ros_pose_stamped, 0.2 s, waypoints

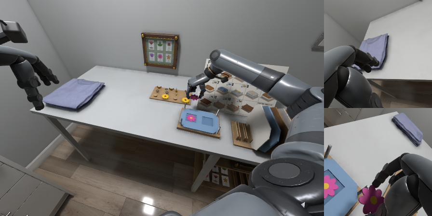R 573 -401 121, 1 0 -100, 42 91 1, 34, tips 16 7 123, 26 73 125, 6 44 69, -13 41 61. L 497 162 355, 0 0 -100, -100 0 0, 96, tips 17 13 122, 29 -106 123, 6 -107 125, -18 -107 121. Base. Head -22 43. Camera 127 -31 550, 67 -27 -69, -37 -93 0
right_pose: {position: {x: 0.5731, y: -0.4010, z: 0.1213}, orientation: {x: 0.218, y: 0.976, z: 0.002, w: 0.007}}
right_gripper: {position: 0.0344}
right_thumb: {thumb_x: 0.0165, thumb_y: 0.0074, thumb_z: 0.1235}
right_index: {index_x: 0.0258, index_y: 0.0725, index_z: 0.1250}
right_middle: {middle_x: 0.0056, middle_y: 0.0440, middle_z: 0.0692}
right_ring: {ring_x: -0.0133, ring_y: 0.0413, ring_z: 0.0614}
left_pose: {position: {x: 0.4972, y: 0.1619, z: 0.3553}, orientation: {x: 0.707, y: -0.707, z: 0.000, w: 0.000}}
left_gripper: {position: 0.0960}
left_thumb: {thumb_x: 0.0169, thumb_y: 0.0127, thumb_z: 0.1220}
left_index: {index_x: 0.0291, index_y: -0.1060, index_z: 0.1235}
left_middle: {middle_x: 0.0056, middle_y: -0.1069, middle_z: 0.1246}
left_ring: {ring_x: -0.0180, ring_y: -0.1070, ring_z: 0.1210}
base: {forward: 0.0000, left: 0.0000, turn_left: 0.000}
head: {pan: -0.382, tilt: 0.757}

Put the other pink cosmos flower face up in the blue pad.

right_pose: {position: {x: 0.5469, y: -0.4065, z: 0.1198}, orientation: {x: 0.136, y: 0.991, z: -0.001, w: 0.001}}
right_gripper: {position: 0.0194}
right_thumb: {thumb_x: 0.0171, thumb_y: 0.0125, thumb_z: 0.1235}
right_index: {index_x: 0.0259, index_y: 0.0680, index_z: 0.1243}
right_middle: {middle_x: 0.0056, middle_y: 0.0440, middle_z: 0.0691}
right_ring: {ring_x: -0.0132, ring_y: 0.0413, ring_z: 0.0616}
left_pose: {position: {x: 0.4972, y: 0.1619, z: 0.3552}, orientation: {x: 0.707, y: -0.707, z: 0.000, w: 0.000}}
